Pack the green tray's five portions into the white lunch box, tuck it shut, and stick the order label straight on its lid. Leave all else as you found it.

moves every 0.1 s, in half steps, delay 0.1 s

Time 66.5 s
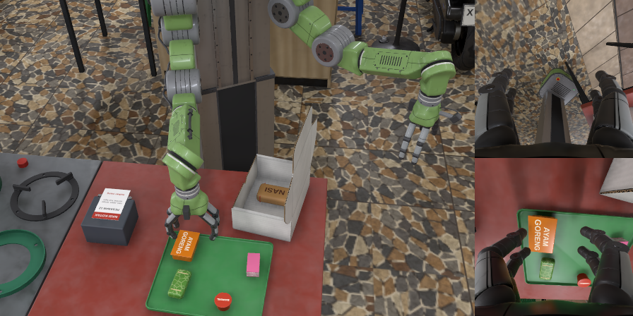C543 R457778481501600501599500489084t518450647i518550647m482550647r482450647e453716558 L617760542500600500442500419126t518574647i518426647m482426647r482574647e558708592

R466514495498518501500
R483506499498510501500
hold
R499498503
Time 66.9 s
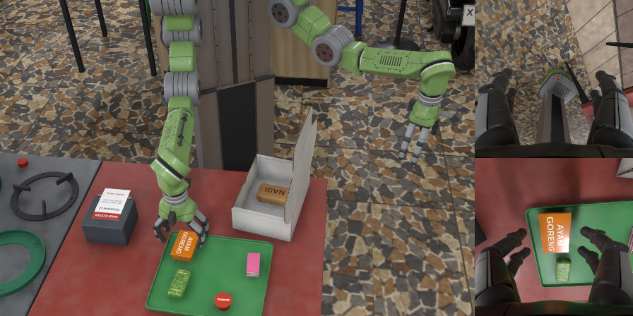C543 R451781480501600501597499478084t518450647i518550647m482550647r482450647e452717557 L617760542500600500442500419126t518574647i518426647m482426647r482574647e558708592

hold
R498500501t500505500i500498500m500498500r500502500e501490497
R502512499t500507500i500496500m500495500r500505500e501494497
R503524501t500506500
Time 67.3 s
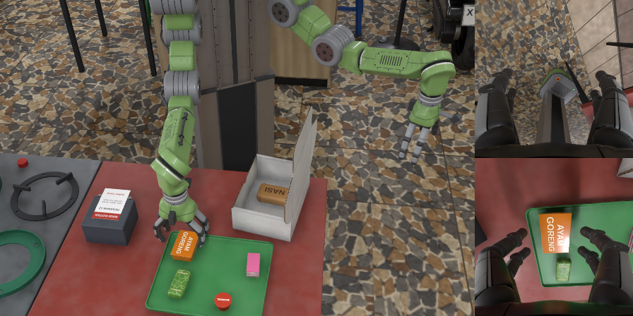C543 R451781480500600500597500478081t518452647i518549647m482549647r482451647e452716557 L617760542500600500442500419126t518574647i518426647m482426647r482574647e558708592

R504532502t500502500i500496500m500495500r500505500
R503532501498498501500i500496500m500495500r500505500
R501530502i500496500m500495500r500505500
R499526503t500504500i500495500m500495500r500505500
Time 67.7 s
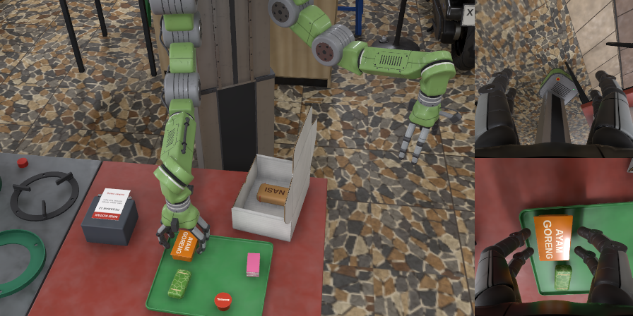C543 R452788480500600500598500479073t518456647i518545647m482543647r482457647e452718556 L617760542500600500442500419126t518574647i518426647m482426647r482574647e558708592

R498514501i500495500m500495500r500505500
Rt500505500i500495500m500495500r500505500
Rt500505500i500495500m500495500r500505500
Rt500505500i500495500m500495500r500505500
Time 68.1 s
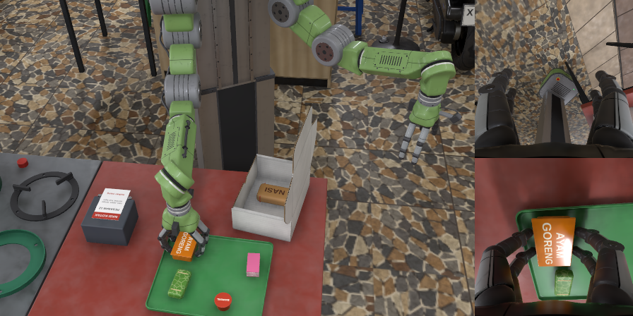C543 R452791480500600500598500479063t518461647i518539647m482538647r482462647e452719556 L617760542500600500442500419126t518574647i518426647m482426647r482574647e558708592

Rt500505500i500495500m500495500r500505500
Rt500505500i500495500m500495500r500505500
R499500503t500505500i500495500m500495500r500505500
Rt500505500i500495500m500500499r500500499
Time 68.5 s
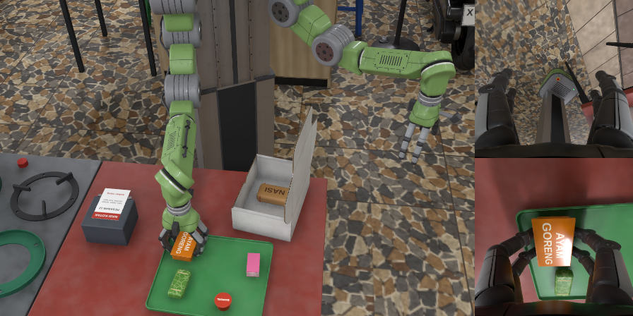C543 R452791480500600500598500479052t518467647i518534647m482534647r482466647e452719556 L617760542500600500442500419126t518574647i518426647m482426647r482574647e558708592

Rt500504499i500494499m500493499r500507499
Rt500508498i500487497m500486497r500513497
R499490503t500512497i500481495m500480496r500519496
R500470500
R510448501500502500500i500483496m500482496
R529428505
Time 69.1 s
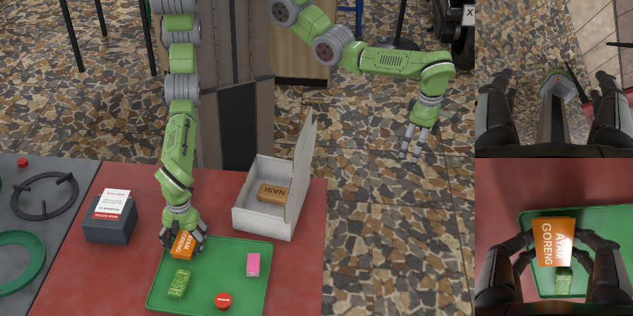C543 R452788480500600500598500479049t518468647i518533646m482532647r482467646e452718557 L617760542500600500442500419126t518574647i518426647m482426647r482574647e558708592

R556428509500502500500
R584440513500504500500
R601458516502504499500
R607466515502504499500
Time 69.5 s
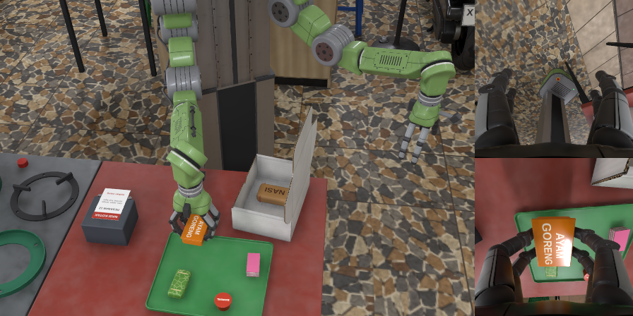C543 R463775481499600499597501476049t518468646i518533646m482532647r482467646e454713558 L617760542500600500442500419126t518574647i518426647m482426647r482574647e558708592

R608474517502506499500
R610478520
R604486536501504497500
R593490557501506497500
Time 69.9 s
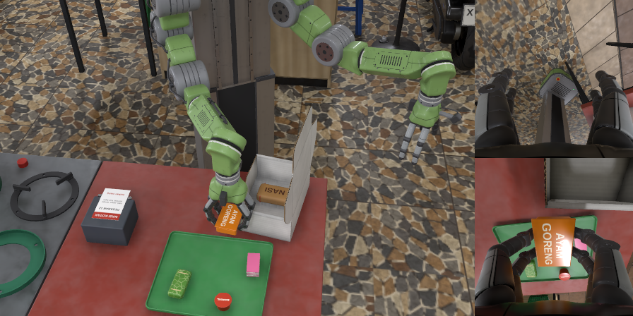C543 R486769484499600500596501473049t518468646i518533646m482532647r482467646e458709556 L617760542500600500442500419126t518574647i518426647m482426647r482574647e558708592

R579492575
R566496584501504497500e494502532 Le502498499
R548498576501504497500
R529498557502504499500
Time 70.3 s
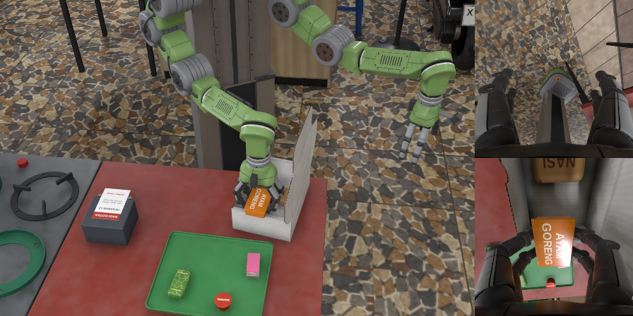C543 R503767498499600500595500470049t518468646i518533646m482532647r482467646e458708561 L617760542500600500442500419126t518574647i518426647m482426647r482574647e558707592

R516498532
R506500513
hold
hold
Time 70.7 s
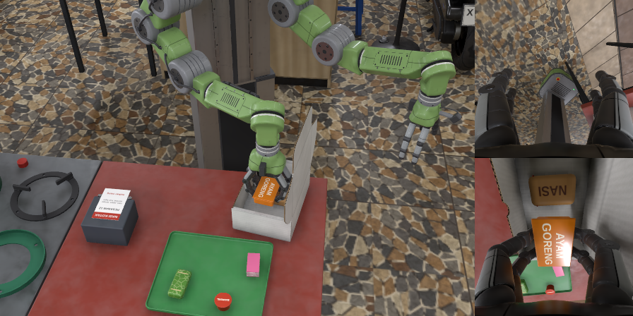C543 R508767506500600500595500468049t518468646i518533646m482532647r482467646e457708564 L617760542500600500442500419126t518574647i518426647m482426647r482574647e558707592

hold
R498512504
R498530504
R497552502
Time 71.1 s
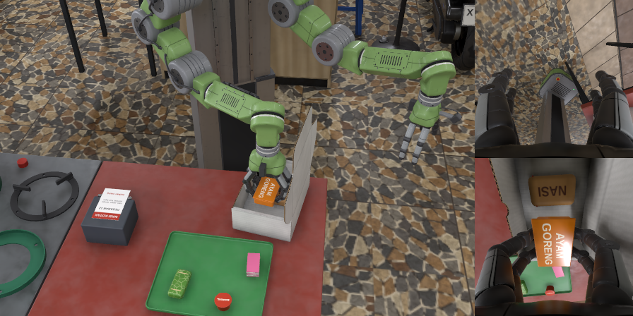C543 R508768506500600500595500468049t518468646i518533646m482532647r482467646e457708564 L617760542500600500442500419126t518574647i518426647m482426647r482574647e558707592

R497566499
R498572501
R498566501
R498550501
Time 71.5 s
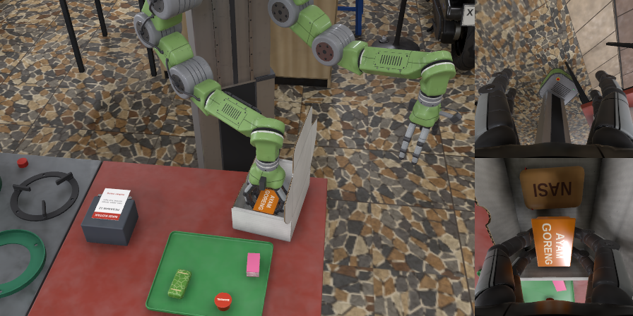C543 R508782506499600501595501468049t518468646i518533646m482532647r482467646e457713564 L617760542500600500442500419126t518574647i518426647m482426647r482574647e558707592

R497534502
R499520503
R499514503
hold
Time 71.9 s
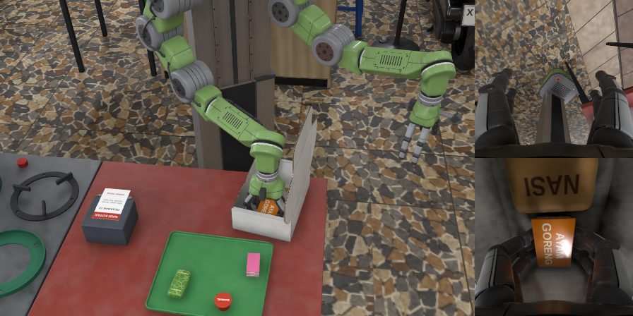C543 R508790506500600501595501468049t518468646i518533646m482532647r482467646e458716563 L617760542500600500442500419126t518574647i518426647m482426647r482574647e558707592

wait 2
Rt500509498i500487497m500487497r500514497
Rt500503499i500496499m500495499r500505499
R498496501t500499500i500501500m500501500r500499500
Rt500499500i500501500m500501500r500499500
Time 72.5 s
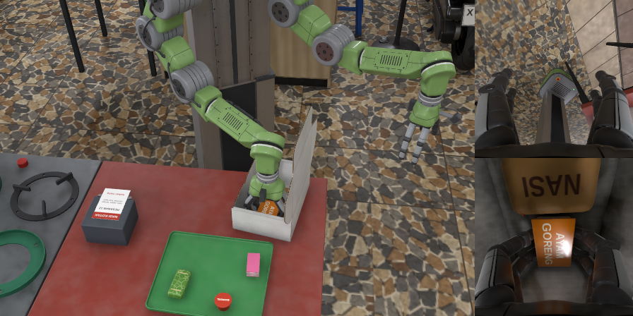C543 R508791506500600500595500468050t518467646i518533646m482533647r482467647e458716563 L617760542500600500442500419126t518574647i518426647m482426647r482574647e558707592

Rt500498500i500502500m500502500r500498500
R498494501t500498500i500502500m500502500r500498500
R498478501t500494500i500505500m500506500r500494500
R498460501t500491500i500509500m500509500r500491500
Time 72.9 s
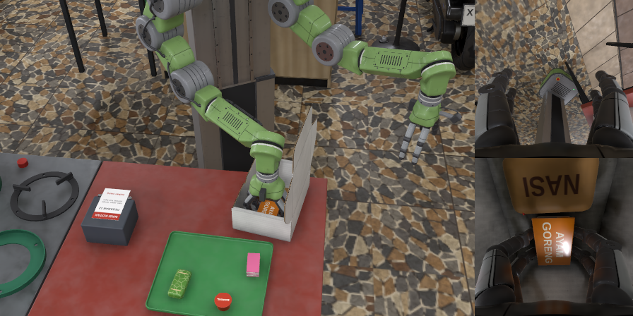C543 R508790506500600500595500468055t518465647i518536647m482535647r482465647e458716563 L617760542500600500442500419126t518574647i518426647m482426647r482574647e558707592

R497432502
R494412499i500505500
R478412481500500500500
R455428460
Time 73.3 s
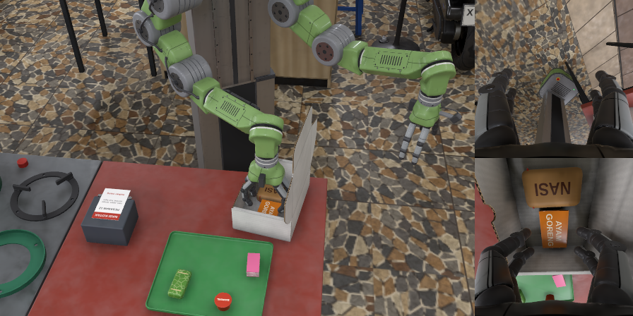C543 R507775505500600500595500468071t518456646i518543647m482543647r482457647e457711564 L617760542500600500442500419126t518574647i518426647m482426647r482574647e558707592

R433458440501498502500
R423486428
R417500422500498500500
R417504422
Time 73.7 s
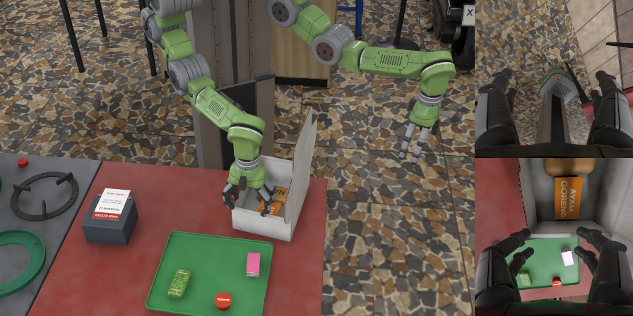C543 R493767492500600500595500469071t518456646i518544647m482543647r482456647e457708561 L617760542500600499442500419126t518574647i518426647m482426647r482574647e558707592

R418506424498498501500
R418508424
R418510424498498501500
R418514424498496501500
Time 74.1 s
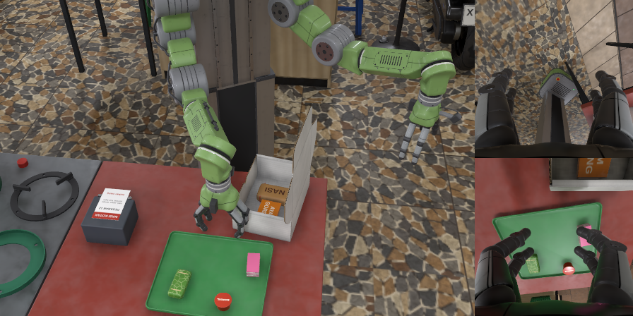C543 R474769474501600501596499471071t518456646i518544647m482543647r482456647e457709549 L617760542500600499442500419126t518574647i518426647m482426647r482574647e558707592

R418524424
R422532426497498502500
R426536433
R435536439497498502500
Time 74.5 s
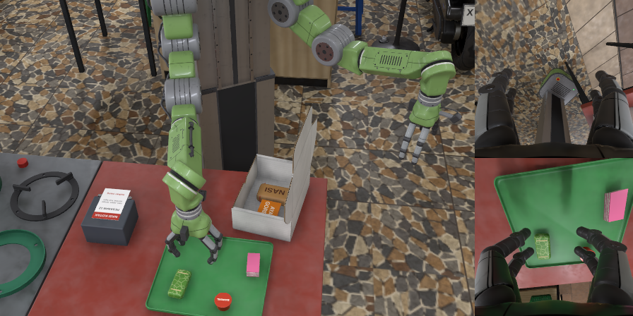C543 R458776458501600501596499473071t518456646i518544647m482544647r482456647e454710535 L617760542500600499442500419126t518574647i518426647m482426647r482574647e558707592

R449530454
R466520469
R484508486
hold
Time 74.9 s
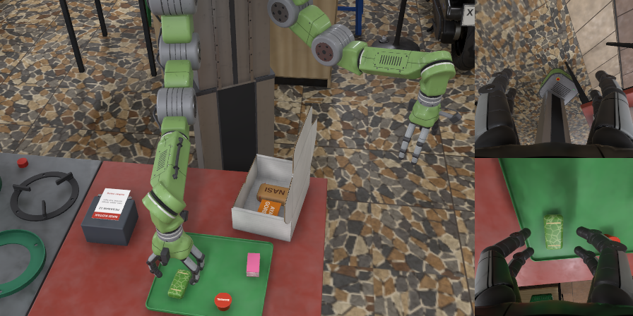C543 R450780451500600500596500473071t518456646i518544647m482544647r482456647e451710528 L617760542500600500442500419126t518574647i518426647m482426647r482574647e558707592

R499498503
hold
R500502500t500503500i500497500m500497500r500503500
R500516500500498500500t500505500i500495500m500495500r500505500
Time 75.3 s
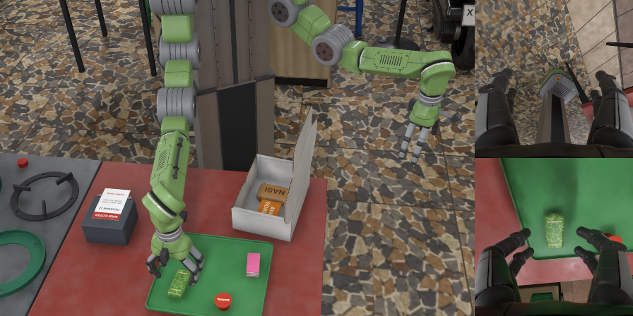C543 R450780451500600500596500473071t518456646i518544647m482543647r482456647e451710528 L617760542500600500442500419126t518574647i518426647m482426647r482574647e558707592

R503528501t500505500
R503536501t500505500i500495500m500495500r500505500
R501538502t500505500i500495500m500495500r500505500
R499536503t500505500i500495500m500495500r500505500
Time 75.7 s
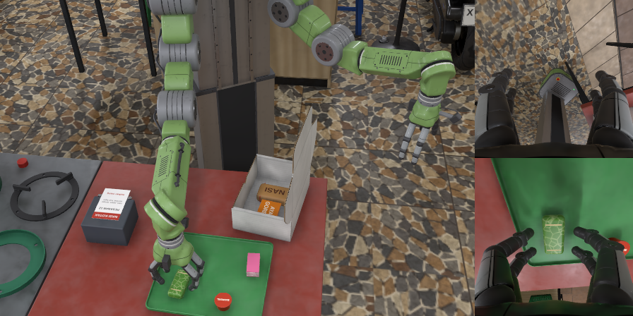C543 R450787450500600500597500474060t518462647i518538647m482538647r482461647e451711527 L617760542500600500442500419126t518574647i518426647m482426647r482574647e558707592

R499528503t500505500i500495500m500495500r500505500
R499514503t500505500i500495500m500495500r500505500
Rt500505500i500495500m500495500r500505500
R499502503t500505500i500495500m500495500r500505500
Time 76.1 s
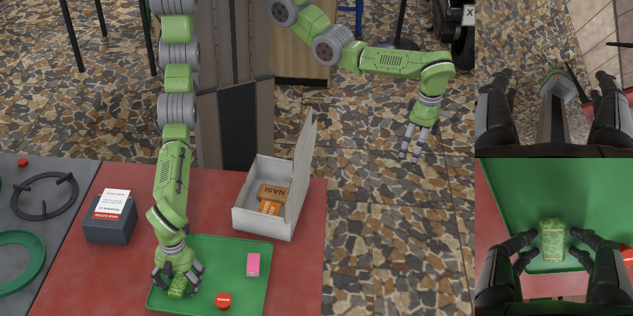C543 R450791450500600500597500474049t518468647i518533647m482533647r482467647e451712526 L617760542500600500442500419126t518574647i518426647m482426647r482574647e558707592

Rt500505500i500495500m500495500r500505500
Rt500505500i500495500m500495500r500505500
Rt500505500i500495500m500495500r500505500
Rt500505500i500495500m500495500r500505500
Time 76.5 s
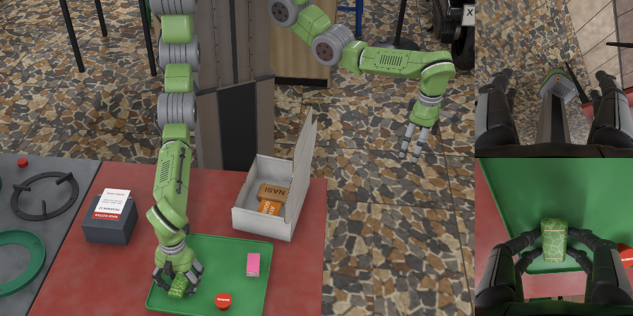C543 R450791450500600499597500474039t518474647i518529647m482528647r482472647e451712526 L617760542500600500442500419126t518574647i518426647m482426647r482574647e558707592

Rt500499500i500499500m500499500r500505500
R498500504t500503499i500495499m500495499r500504499
R498486504t500508498i500489497m500489497r500510497
R500466504t500513496i500482495m500482494r500516495
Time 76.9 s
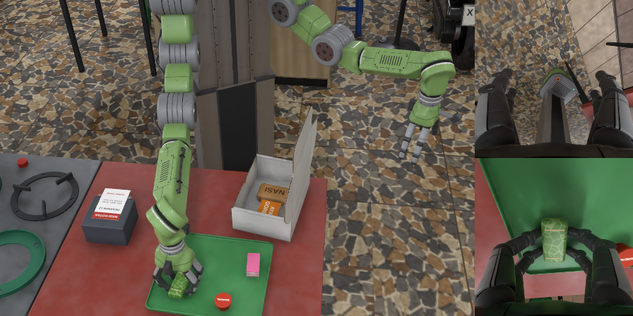C543 R450791450500600500597500474037t518475647i518528647m482527647r482474647e451712526 L617760542500600500442500419126t518574647i518426647m482426647r482574647e558707592

R508440509m500482494r500516495
R518426521
R539430539m500484495
R557444556503502501500e519498548
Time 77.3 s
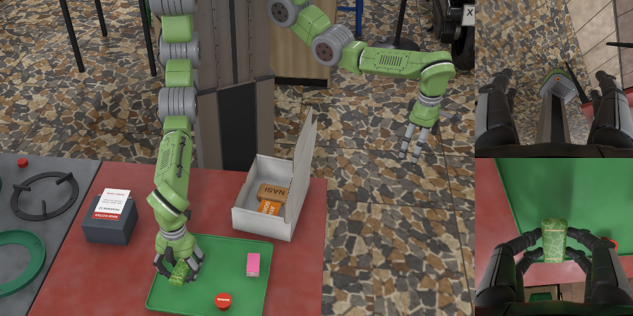C543 R453779453500600499597500474034t518476646i518526646m482525646r482475646e452711530 L617760542500600500442500419126t518574647i518426647m482426647r482574647e558707592

R567458568e518504555
R571466571502502499500
R571476571502502499500
R572482572502502499500
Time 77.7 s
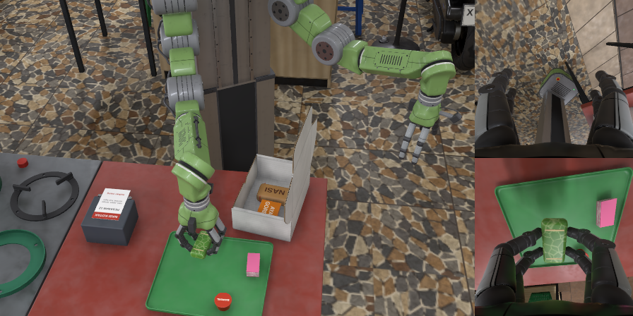C543 R467770467500600499596500473034t518476646i518526646m482525646r482475646e456711542 L617760542500600500442500419126t518574647i518426647m482426647r482574647e558707592

R573486574502502499500
R575490576502502499500
R575494576502502499500
R573494574502502499500
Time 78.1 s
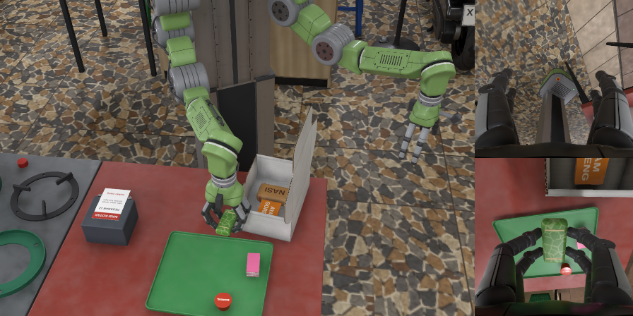C543 R483768482499600499596500471034t518476646i518526646m482525646r482475646e457710554 L617760542500600500442500419126t518574647i518426647m482426647r482574647e558707592

R573496574503504498500
R573498574
R570498569502502499500
R563498562
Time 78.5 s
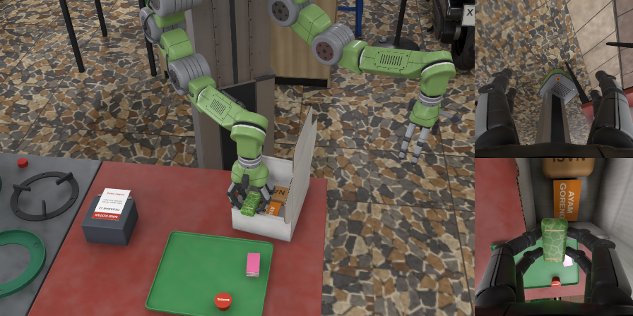C543 R499767497499600500595501469034t518476646i518526646m482525646r482475646e457708562 L617760542500600500442500419126t518574647i518426647m482426647r482574647e558707592

R547500548502502499500
R530500533
R515500519
hold
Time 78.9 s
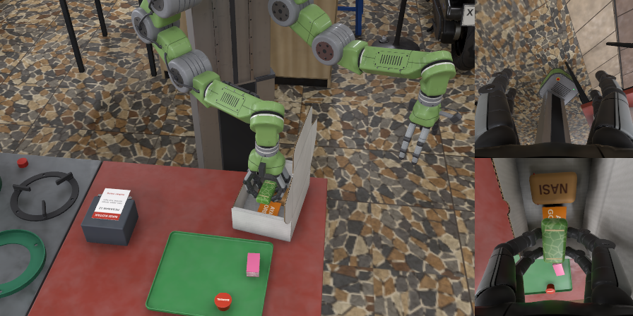C543 R508767506499600500595501468034t518477646i518526646m482525646r482475646e457707564 L617760542500600500442500419126t518574647i518426647m482426647r482574647e558707592

hold
hold
R497516499501500497500
R499534498
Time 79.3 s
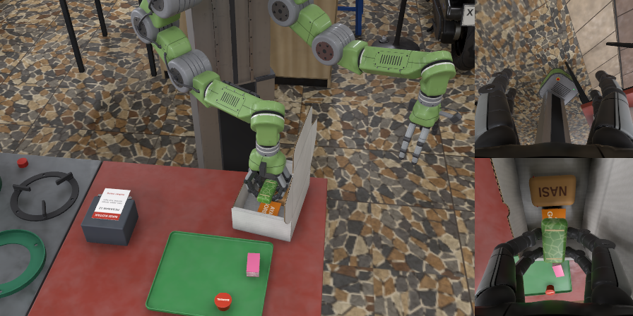C543 R508767506500600500595500468034t518477646i518526646m482525646r482475646e457707564 L617760542500600500442500419126t518574647i518426647m482426647r482574647e558707592

R499554498
R500566500
R498560501
R499542503
